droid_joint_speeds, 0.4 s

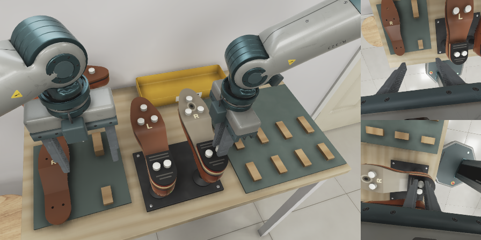R joints 137 0 -116 113 -47 56 -13, 411 84 195, 0 0 -100, -98 -18 0, 17. L joints 149 72 -119 132 -59 99 -112, 368 373 257, 0 -1 -100, 18 -98 1, 83. Torso joints 603. Base. Camera 77 268 736, 61 -14 -78, -14 -99 7

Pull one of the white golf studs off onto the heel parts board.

[0.04, 0.26, -0.02, 0.13, -0.03, 0.09, -0.09, 1.00, -0.01, -0.01, 0.00, -0.01, 0.00, 0.00, 0.00, 0.35, 0.000, 0.000, 0.000, 0.000]
